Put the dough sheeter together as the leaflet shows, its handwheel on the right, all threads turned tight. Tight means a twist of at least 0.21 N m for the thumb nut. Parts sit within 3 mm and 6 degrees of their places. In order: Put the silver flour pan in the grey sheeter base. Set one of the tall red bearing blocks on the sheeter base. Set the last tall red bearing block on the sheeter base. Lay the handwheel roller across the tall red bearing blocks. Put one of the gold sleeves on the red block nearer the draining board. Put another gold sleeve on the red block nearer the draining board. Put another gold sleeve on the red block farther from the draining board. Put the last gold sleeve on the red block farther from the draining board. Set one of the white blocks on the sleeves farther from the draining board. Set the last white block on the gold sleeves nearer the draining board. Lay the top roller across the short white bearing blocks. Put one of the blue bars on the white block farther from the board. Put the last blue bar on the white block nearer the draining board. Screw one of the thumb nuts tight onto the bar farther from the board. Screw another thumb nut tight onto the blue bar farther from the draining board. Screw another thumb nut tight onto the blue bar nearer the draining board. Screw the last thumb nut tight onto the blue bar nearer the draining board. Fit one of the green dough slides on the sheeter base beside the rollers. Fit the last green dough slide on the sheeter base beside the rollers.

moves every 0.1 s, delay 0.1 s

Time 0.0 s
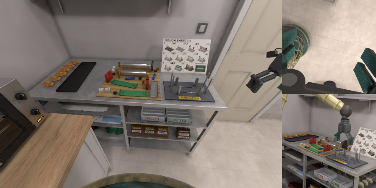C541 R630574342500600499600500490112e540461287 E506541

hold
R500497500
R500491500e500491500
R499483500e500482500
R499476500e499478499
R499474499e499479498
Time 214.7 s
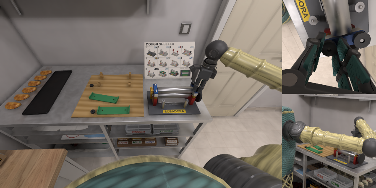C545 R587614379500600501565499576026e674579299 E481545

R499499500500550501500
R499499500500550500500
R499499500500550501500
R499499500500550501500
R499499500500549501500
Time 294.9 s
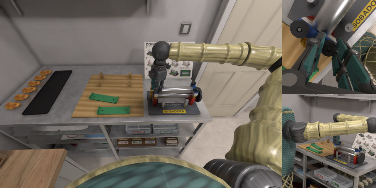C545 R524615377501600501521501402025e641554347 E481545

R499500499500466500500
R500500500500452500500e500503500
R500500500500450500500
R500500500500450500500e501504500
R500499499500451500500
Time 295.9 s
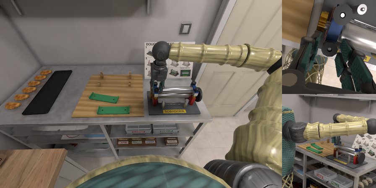C545 R524615377500600501597500526038e641556347 E481545

R499499499500450500500
R499500499500450499500e501505501
R500500500500451499500
R500500500500451499500
R499499500500451500500e501502500
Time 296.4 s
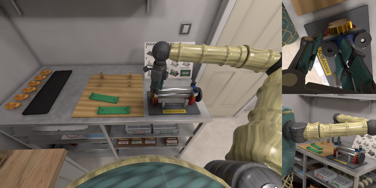C545 R525615377500600501535499594038e641558348 E481545

R499500499500450500500
R500500500500450500500
R500499500501451500500e499502500
R500499499501451499500
R499500499500451499500e501505501
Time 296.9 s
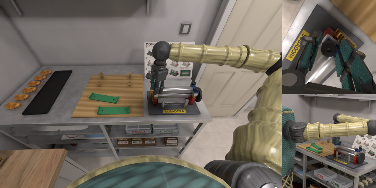C545 R525615377500600502445499583038e641559348 E481545

R499500500500450500500
R500501500500450500500
R500499500500451500500e500502500
R499499499500451499500
R499500500500450499500e500502501
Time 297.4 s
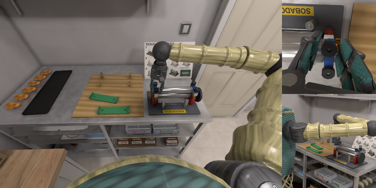C545 R525615377500600501400500504038e641560348 E481545

R499500500500450500500
R500500500500451500500e500503500
R500500499500451499500
R499500499500450499500e500503501
R499499500500460500500
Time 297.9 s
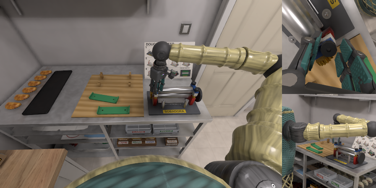C545 R524615377500600502439501421038e641561348 E481545

R500500500500480500500
hold
hold
R499499499500521500481
R499499499500542500500e501500500
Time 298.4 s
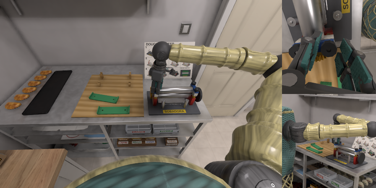C545 R524615377500600502459501409038e641561348 E481545

R499499500500549500500
R499500499500549501500
R499500499500550501500e500498499
R499500499500550500493
R499500499500550501504e499500500
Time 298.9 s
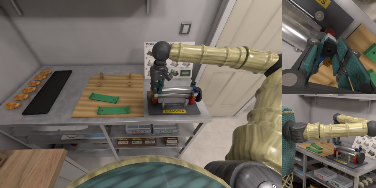C545 R524614377500600502402501479025e641560348 E481545

R499500499500550501500
R499500499500549501500
R499500499500549501500e501500499
R499500499500550501500
R499500499500550501500e501499499
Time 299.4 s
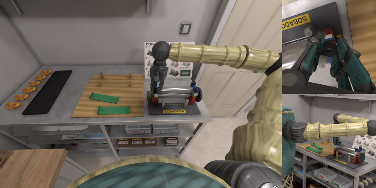C545 R525614377501600501426500567025e641559348 E481545

R499500499501549501500
R499500499501549501500e501501499
R499500499501550501500
R499500499501550501500
R499500499501550501500e500498499
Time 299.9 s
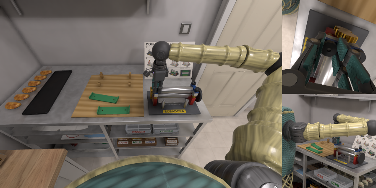C545 R524615377500600501511499599025e641557348 E481545

R499500499500550501500
R499500499500549500500e501501500
R499500499500549500500
R499500499500550501500
R499500499500550501500e500498499
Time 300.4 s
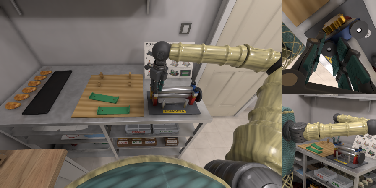C545 R524615377500600501587499549025e641556348 E481545

R499500499500549501500
R499500499500549501500e501500499
R499500499500550501500
R499500499500550501500e501499499
R499500499501550501500
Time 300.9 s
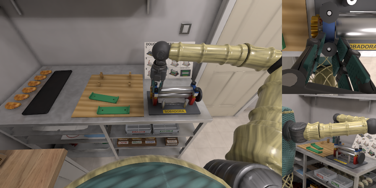C545 R524615377501600501591500458025e641555348 E481545

R499500499501550501500e501500499
R499500499500549501500
R499500499500549501500
R499500499501537501513e501501499
R499500499501500501500
